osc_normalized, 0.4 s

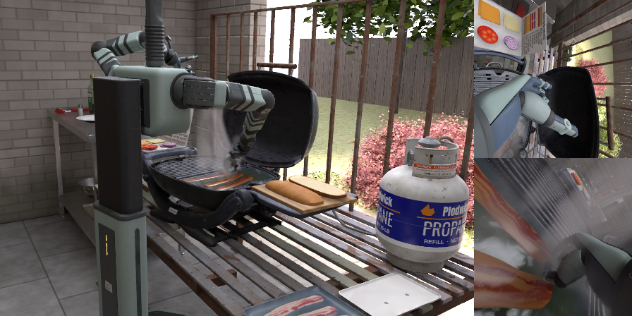R 495 51 228, 0 0 -100, 10 99 0, 7, tips 14 26 90, 15 53 92, 5 37 62, -8 34 56. L 473 273 698, 91 -42 2, -28 -58 77, 61, tips 13 10 103, 13 -89 104, 5 -36 62, -8 -34 55. Base. Camera -898 -1306 772, 71 67 -24, 69 -72 2

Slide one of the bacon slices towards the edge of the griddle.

[-0.084, 0.015, 0.003, 0.000, 0.000, 0.000, 0.85, 0.000, 0.000, 0.000, 0.000, 0.000, 0.000, 0.000, 0.000, 0.000, 0.000, 0.000, 0.000, -0.004, 0.001, 0.001, 0.000, 0.000, 0.000, -0.50, 0.000, 0.000, 0.000, 0.000, 0.000, 0.000, 0.000, 0.000, 0.000, 0.000, 0.000, 0.000, 0.000, 0.000, 0.000]
